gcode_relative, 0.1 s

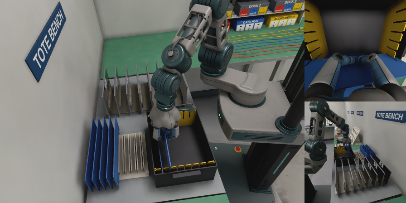R 403 230 124, 4 5 -100, 52 85 6, 6, tips 0 -12 156, 12 0 157, 0 13 157, -13 0 156. Base. Camera 346 710 795, 13 -70 -70, -99 -12 -7

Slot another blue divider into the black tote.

G91 G1 X0.2 Y1.1 Z8.2 A-1.4 B-0.7 C0.0 S14.4
M100 (thumb) 0.0 -1.4 0.3
M100 (index) 1.5 0.0 0.3
M100 (middle) 0.0 1.5 0.3
M100 (ring) -1.5 0.0 0.3
